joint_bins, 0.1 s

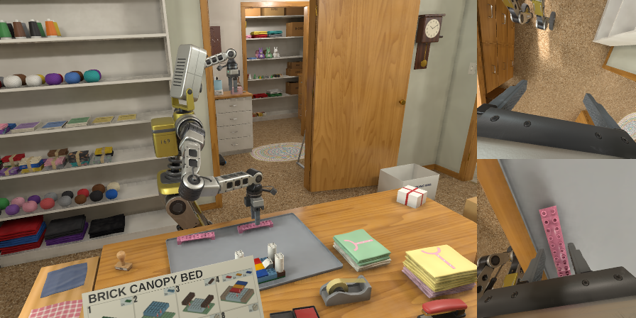R joints -31 63 13 120 -121 84 21, 272 -404 53, 1 0 -100, -1 -100 0, 44. L joints -14 139 35 80 136 -106 19, 386 337 527, 0 0 -100, 0 100 0, 110. Torso joints 428. Base. Camera -92 -1557 795, 24 91 -35, 96 -27 -4

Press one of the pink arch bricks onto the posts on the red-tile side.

128 128 128 128 128 128 128 103 128 128 128 128 128 128 128 255 128 128 128 128
